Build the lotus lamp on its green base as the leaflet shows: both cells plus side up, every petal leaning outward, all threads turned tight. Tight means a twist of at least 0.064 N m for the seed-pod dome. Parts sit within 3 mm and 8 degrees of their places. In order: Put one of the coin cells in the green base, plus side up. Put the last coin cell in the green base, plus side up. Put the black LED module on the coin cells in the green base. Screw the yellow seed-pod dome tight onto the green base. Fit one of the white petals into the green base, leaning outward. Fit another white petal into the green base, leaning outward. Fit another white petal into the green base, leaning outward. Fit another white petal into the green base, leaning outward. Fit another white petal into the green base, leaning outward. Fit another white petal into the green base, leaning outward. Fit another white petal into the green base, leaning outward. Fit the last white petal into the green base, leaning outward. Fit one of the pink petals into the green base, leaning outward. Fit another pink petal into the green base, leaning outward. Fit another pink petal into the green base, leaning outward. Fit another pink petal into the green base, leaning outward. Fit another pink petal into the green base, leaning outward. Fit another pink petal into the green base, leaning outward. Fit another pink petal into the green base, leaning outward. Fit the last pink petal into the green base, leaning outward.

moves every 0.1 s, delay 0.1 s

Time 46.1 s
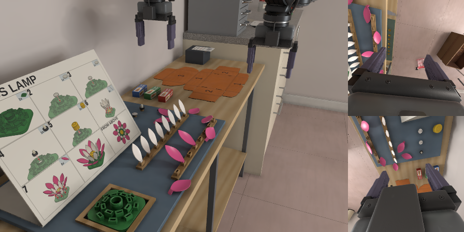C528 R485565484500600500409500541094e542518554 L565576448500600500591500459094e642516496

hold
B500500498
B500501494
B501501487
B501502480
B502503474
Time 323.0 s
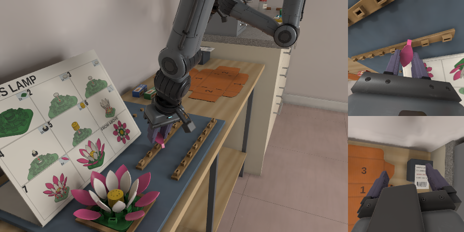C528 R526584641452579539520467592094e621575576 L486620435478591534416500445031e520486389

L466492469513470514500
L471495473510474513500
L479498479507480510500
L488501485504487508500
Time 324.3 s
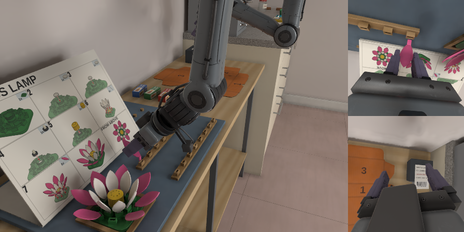C528 R526584641452579539520467592094e621575576 L469619418436571529459500409031e520495389

L501502500
L500503500
L500504500
L501504500
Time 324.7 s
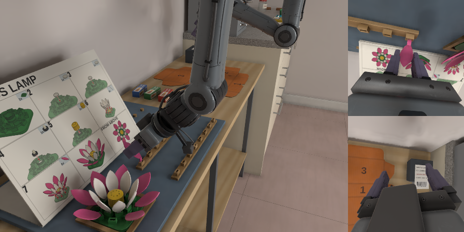C528 R526584641452579539520467592094e621575576 L470620417436571529459500409031e520496389

L501503500
L500502500
hold
hold
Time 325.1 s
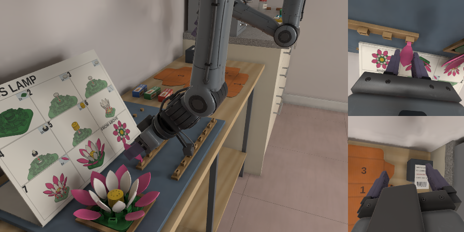C528 R526584641452579539520467592094e621575576 L470621417436571529459500409031e520497389

hold
L500501500
L500502500500500500512
L500502500
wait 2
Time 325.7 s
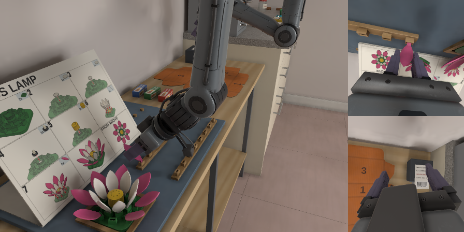C528 R526584641452579539520467592094e621575576 L470622417436571529459500409034e519498389

L500500500499500499500
L499501500498500495500
L498501501496500491503
L498500501494500487500
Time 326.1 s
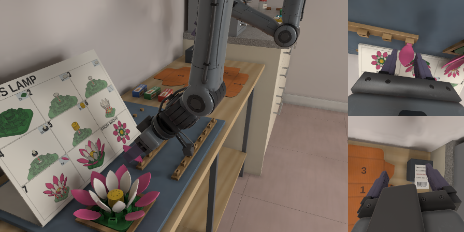C528 R526584641452579539520467592094e621575576 L470622417439574528459500409043e519496389

L498500501494500485500
L498500500493500485500
L499500500493500485500
L499500501494500485500
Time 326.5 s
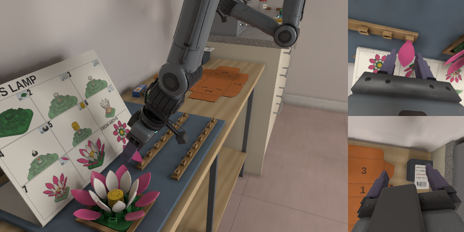C528 R526584641452579539520467592094e621575576 L469622418453585521460500409046e520490389

L499500501493500485500
L499500500493500485500
L499499500493500486500
L500499500494500487500
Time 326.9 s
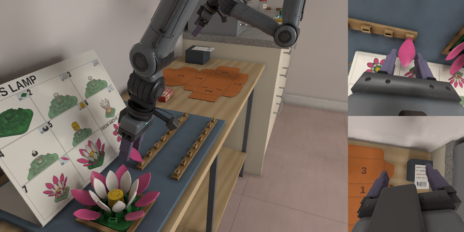C528 R526584641452579539520467592094e621575576 L468622418475596511460500409046e519490390

L500499500495500489500
hold
L501500500499500498500
hold
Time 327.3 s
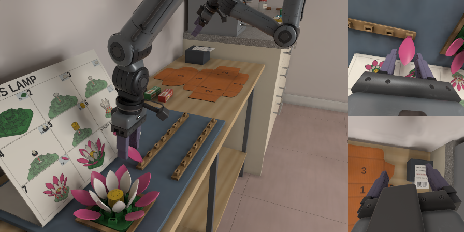C528 R526584641452579539520467592094e621575576 L468621418489599504460500409046e516494391

hold
L500503500
L501505500500500500483
hold
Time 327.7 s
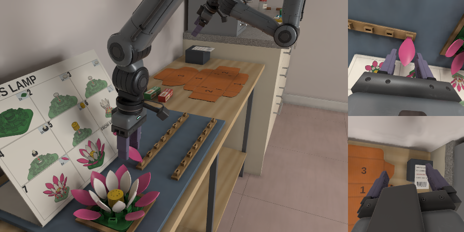C528 R526584641452579539520467592094e621575576 L468622418490599504460500409046e516494391

L501501500
hold
hold
hold
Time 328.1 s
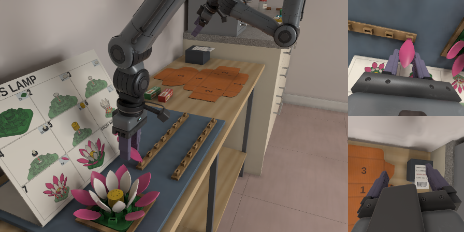C528 R526584641452579539520467592094e621575576 L468623418490599504460500409034e516495391

hold
L500496500
L500491500
L500488500
